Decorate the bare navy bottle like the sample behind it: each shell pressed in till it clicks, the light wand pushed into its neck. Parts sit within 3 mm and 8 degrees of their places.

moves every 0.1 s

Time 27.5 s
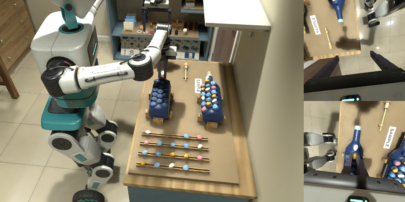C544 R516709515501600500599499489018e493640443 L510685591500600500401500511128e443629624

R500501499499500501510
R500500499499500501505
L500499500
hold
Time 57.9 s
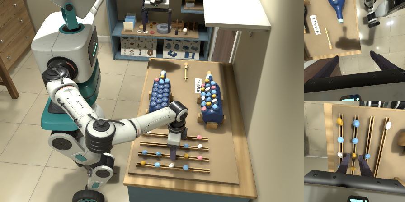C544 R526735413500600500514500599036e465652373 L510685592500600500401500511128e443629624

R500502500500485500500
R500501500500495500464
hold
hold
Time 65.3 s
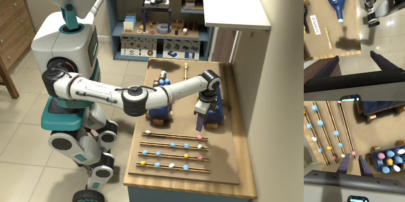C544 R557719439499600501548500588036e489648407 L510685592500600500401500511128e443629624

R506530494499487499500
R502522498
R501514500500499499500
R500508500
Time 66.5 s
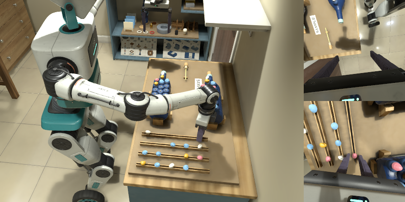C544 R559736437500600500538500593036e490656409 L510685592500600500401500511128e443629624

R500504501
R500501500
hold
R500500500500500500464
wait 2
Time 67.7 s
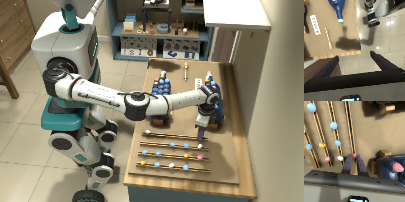C544 R559736437500600500538500593019e490657409 L510685592500600500401500511128e443629624

R500484500500501500500
R499472502500504500500
R497462505500507500500
R493455512500510500500
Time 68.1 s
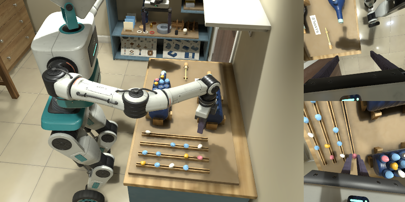C544 R558722439501600500545500589019e490651407 L510685592500600500401500511128e443629624

R488453521500511501500e499474500
R482459532500512501500e499474503
R478469540500514501500e500481506
R475480545500514501500
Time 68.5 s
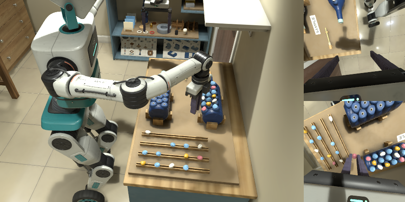C544 R549705454500600500562500579019e489641408 L510685592500600500401500511128e443629624

R473488549501514500500
R472495550500514500500
R472499550500514501500
R472501551501513501500
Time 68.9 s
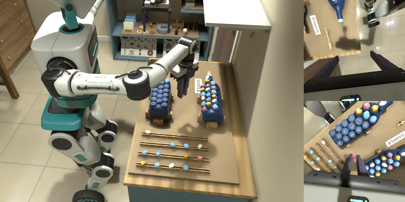C544 R536704476500600499577501564019e491638415 L510685592500600500401500511128e443629624

R472501550501512500500
R474500547501511500500
R478501541501509500500
R484506530500505500500
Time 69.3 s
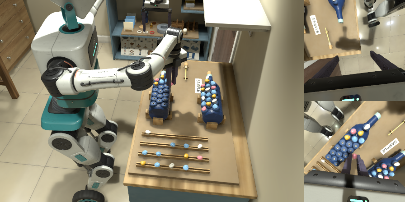C544 R526704494500600500585500553019e493637427 L510685592500600500401500511128e443629624

R490509519
R495508509
R499505502
R500503500501500500500
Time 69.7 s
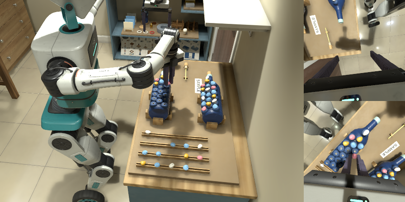C544 R524707499500600500586500551019e494638430 L510685592500600500401500511128e443629624

hold
hold
hold
R497503505
R495507509
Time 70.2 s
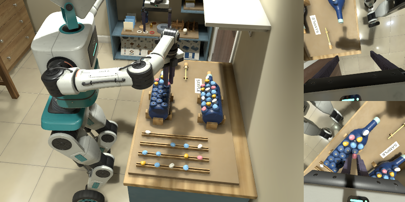C544 R523707499500600500586500551019e494639431 L510685592500600500401500511128e443629624

R496508507
R499506502
R500505500
R500505500
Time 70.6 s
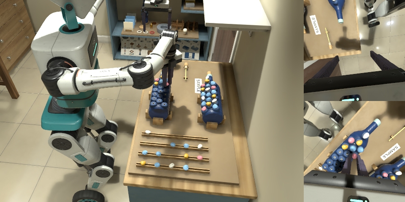C544 R522711502500600500586500551019e494640432 L510685592500600500401500511128e443629624

hold
hold
hold
R500500499500500500510
R500500499500500500506
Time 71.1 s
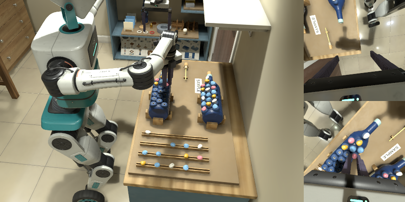C544 R522711502500600500586500551019e494641432 L510685592500600500401500511128e443629624

hold
hold
hold
hold
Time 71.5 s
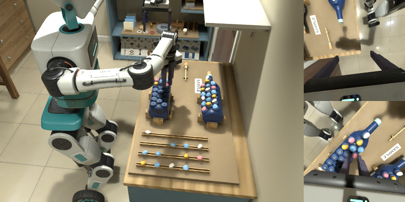C544 R522711502500600500586500551025e494641432 L510685592500600500401500511128e443629624

hold
hold
R500497501
R500491501
R496489498
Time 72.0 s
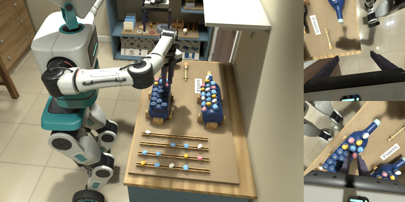C544 R522709502500600500586500551025e494640432 L510685592500600500401500511128e443629624

R489494493
R488500493
R494504497
R499507499
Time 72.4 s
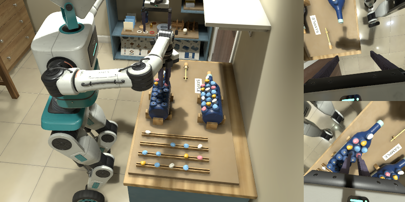C544 R518709499500600500586499551025e494639428 L510685591500600500401500511128e443629624

R500509500
R500509500
hold
hold
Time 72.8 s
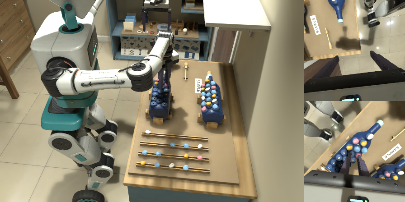C544 R518710500501600501586498551025e494640428 L509685591500600500401500511128e443629624

R500501499
R499494496
R496488484499495501500
R491486470499490500511
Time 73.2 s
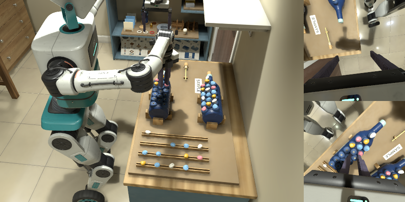C544 R518707497500600500584500554025e493638425 L510685592500600500401500511128e443629624

R486492457500487500500e490492457
R483498450500485501500
R482500447500483501500
R481501446499482501500
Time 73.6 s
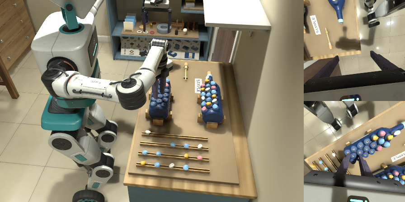C544 R511705475501600501570499572036e487637404 L510685592500600500401500511128e443629624

R481505446499481501500
R482511447499481501500
R483522452499483500500
R485532459499484500500
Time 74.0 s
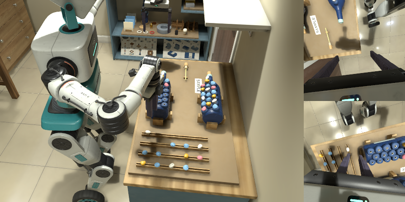C544 R502712450501600500544499590036e474642383 L510685591500600500401500511128e443629624

R490537471499486501500
R495538483500489501500e489513489
R498532493500493500500
R499523498
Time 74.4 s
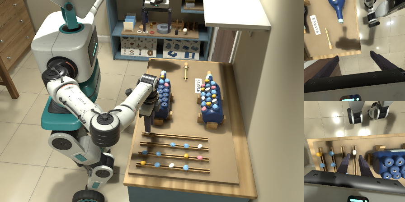C544 R500726444500600501531499595036e468648376 L510685592500600500401500511128e443629624

R500513499
R500507500
R500503500
hold
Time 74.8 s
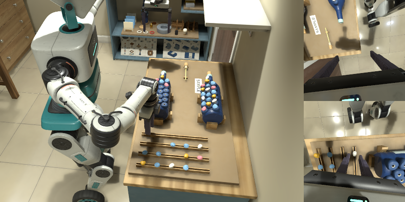C544 R500730443500600500531500595036e469650376 L510685592500600500401500511128e443629624

hold
R500506500
R500512500
R500512500
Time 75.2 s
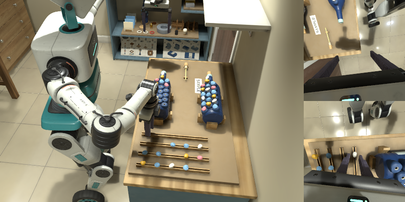C544 R500733443500600500531500595036e469651376 L510685592500600500401500511128e443629624

R501507500
R500503500
hold
hold
R500500500500500500464
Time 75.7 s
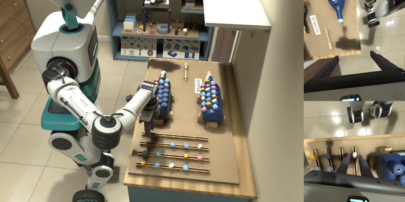C544 R500735443500600500531500595036e469652377 L510685592500600500401500511128e443629624

hold
hold
hold
hold
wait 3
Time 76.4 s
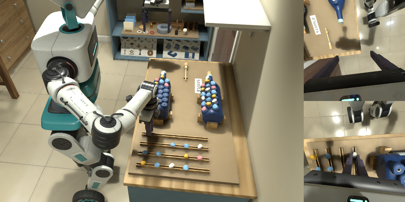C544 R500735443500600500531500595015e469652377 L510685592500600500401500511128e443629624

R500493500
R500485501500502500500
R500475502500510500500
R501465503500519500500
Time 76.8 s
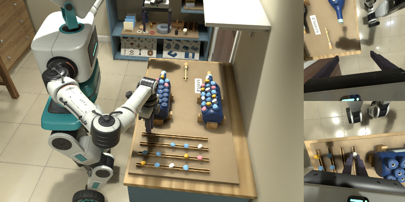C544 R500730444500600500534500594015e469650376 L510685592500600500401500511128e443629624

R503457509500525501500
R505454517500529501500e513478514
R508458528500532501500e520476523
R510466538500534500500
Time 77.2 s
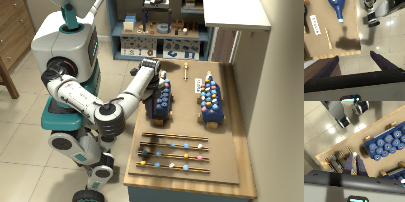C544 R502709451500600500573500568015e474641382 L510685592500600500401500511128e443629624

R513477545500535500500
R514487549500535500500
R515495551500533499500
R515499551501531499500
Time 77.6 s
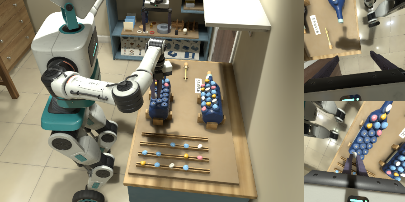C544 R508702473499600499598501522015e486635402 L510685592500600500401500511128e443629624

R514501547501527499500
R512502542501522499500
R510504532501513499500e507497529
R507505521
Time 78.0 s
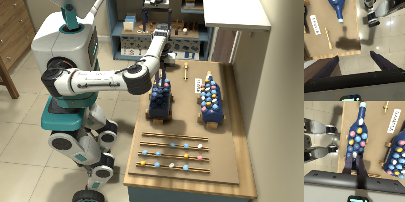C544 R513703490499600499600501491015e492634420 L510685592500600500401500511128e443629624

R504505510
R501504503
R500502500
hold
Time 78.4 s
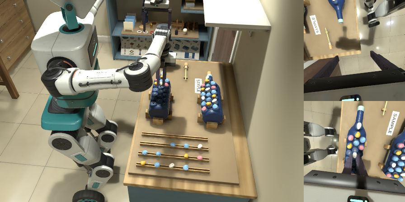C544 R514704494500600500599500490015e492635422 L510685592500600500401500511128e443629624

hold
R501504506
R501507511
R501507508
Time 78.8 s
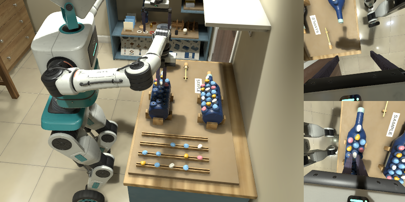C544 R514706496500600500599500490015e493635425 L510685592500600500401500511128e443629624

R500506502
R500507500
R500507500
R500508500
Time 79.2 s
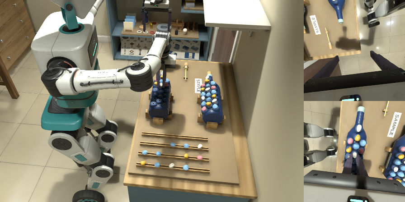C544 R514709497500600500599500490015e493637425 L510685592500600500401500511128e443629624

R500509500
hold
R500509500
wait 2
R500504500
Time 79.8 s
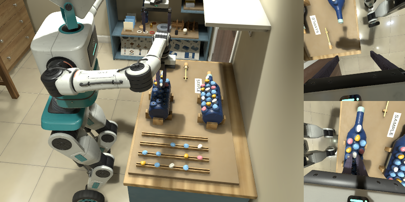C544 R514709497500600501599500489015e493637425 L509685591500600500401500511128e443629624

R500501500499500501510
R500500500499500500506
hold
R500500500500500500500
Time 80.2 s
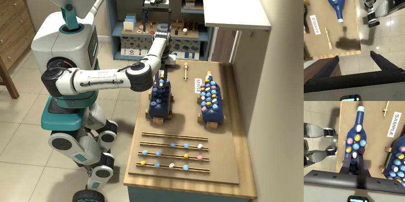C544 R514709497500600500599500489025e493637425 L510685592500600500401500511128e443629624

hold
hold
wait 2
R500493497
R501488491
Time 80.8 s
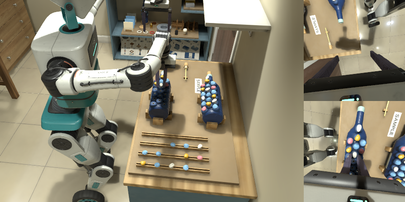C544 R514708497500600500599500489021e493637425 L510685592500600500401500511128e443629624

R503490476500503500500
R506495461500507500515
R508499449500509500500
R509501442500509500500
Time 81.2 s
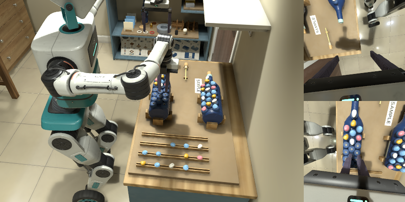C544 R517705481501600500598500481025e490636411 L510685592500600500401500511128e443629624

R510503439500510501500
R510506439499511501500
R509509439499512500500e477505461
R509512440500512500500e476504465
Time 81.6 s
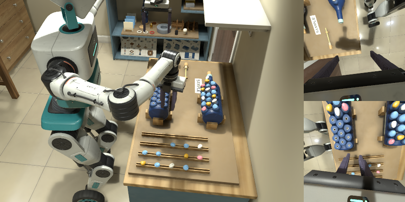C544 R521708454500600500593500464036e480638391 L510685592500600500401500511128e443629624

R509519442500511500500
R509525446499510500500
R507531457499509500500
R505534471499507500500
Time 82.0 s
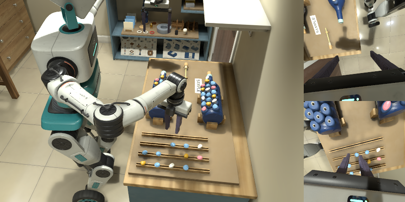C544 R525718430500600501587500450036e471643379 L510685591500600500401500511128e443629624

R503531484499504500500
R502524494
R500515499
R500507501
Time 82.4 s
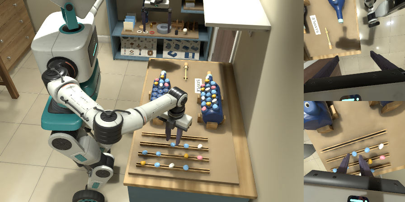C544 R526729426500600500585500447036e470648378 L510685592500600500401500511128e443629624

R500503500
hold
R500500500
hold
R500501500
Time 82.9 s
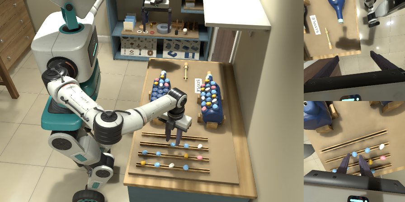C544 R526730426500600500585500447036e471648378 L510685592500600500401500511128e443629624

R500508500
R500515500
R500514500
R500509500
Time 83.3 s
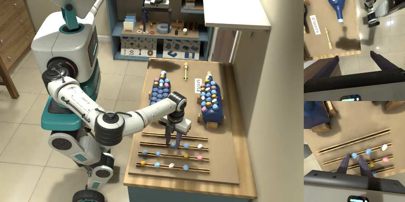C544 R526735426500600500585500447036e471650378 L510685592500600500401500511128e443629624

R500504500
hold
hold
R500500500500500500464
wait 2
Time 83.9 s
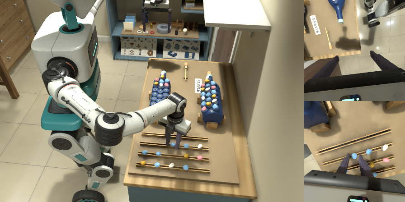C544 R526736426500600500585500447036e471651379 L510685592500600500401500511128e443629624

hold
hold
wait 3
R500492501
R500482501
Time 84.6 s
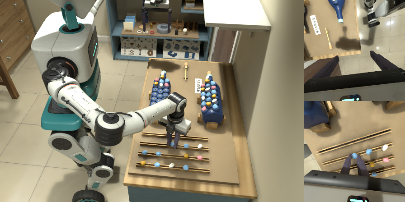C544 R526735426500600500585500447022e471650378 L510685592500600500401500511128e443629624

R499470504500502500500
R497460510501503500500e499482500
R492456523500503500500
R488456537500504501500
